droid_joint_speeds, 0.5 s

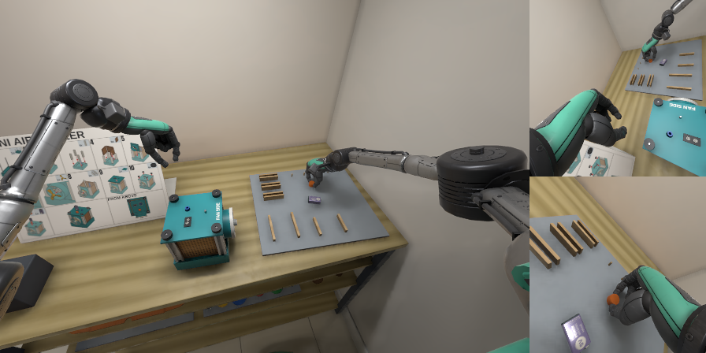R joints 73 42 -106 50 102 -23 -7, 627 -347 31, 0 -1 -100, 98 20 0, 8, tips 14 30 124, 17 62 125, 6 44 70, -10 40 61, -21 40 55. L joints 56 22 -28 73 65 -86 -22, 582 123 261, -13 -11 -98, -65 76 0, 6, tips 15 -32 124, 16 -63 125, 7 -43 74, -9 -40 66, -22 -39 59. Torso joints 365. Base. Head -14 41. Camera 94 -20 609, 71 -18 -68, -23 -97 1

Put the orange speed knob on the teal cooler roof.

[0.13, 0.05, -0.14, 0.12, -0.01, 0.00, 0.11, 1.00, 0.004, -0.001, 0.001, 0.000, 0.000, 0.000, 0.000, 0.000, -0.009, 0.000, 0.002, -0.008, -0.001, 0.003, -0.005, 0.00, 0.00, 0.00, 0.00, 0.00, 0.00, 0.00, 0.93, 0.000, 0.000, 0.000, 0.000, 0.000, 0.000, 0.000, 0.000, 0.000, 0.000, 0.000, 0.000, 0.000, 0.000, 0.000, 0.001, 0.000, 0.000, 0.000, 0.00, 0.00]
